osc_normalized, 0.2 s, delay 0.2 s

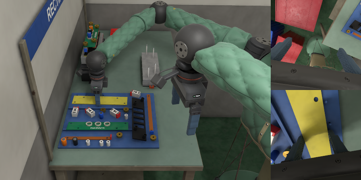R 791 -326 21, 0 1 -100, -23 -97 -1, 57. L 606 209 368, 0 0 -100, 0 -100 0, 110. Base. Camera 853 729 876, -17 -77 -61, -98 21 2

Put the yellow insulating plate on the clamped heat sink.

[-0.019, -0.010, 0.130, 0.003, 0.002, -0.014, 0.14, 0.002, -0.002, -0.001, 0.000, 0.000, 0.000, -1.00, 0.000, 0.000, 0.000]
